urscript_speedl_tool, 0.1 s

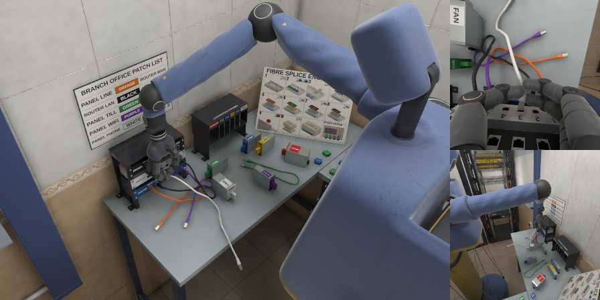R -213 1072 1036, 8 99 -8, -69 0 -72, 0, tips 0 -13 159, 15 5 160, -15 11 160. Base. Camera 1205, 0 67 74, 100 -1 0

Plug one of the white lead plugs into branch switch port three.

speedl(in_tool([0.001, 0.001, -0.007, 0.00, 0.00, 0.00]), a=5)
rq_move(255)
set_thumb([0.000, 0.000, 0.000])
set_index([0.000, 0.000, 0.000])
set_middle([0.000, 0.000, 0.000])
set_base([0.000, 0.000, 0.00])
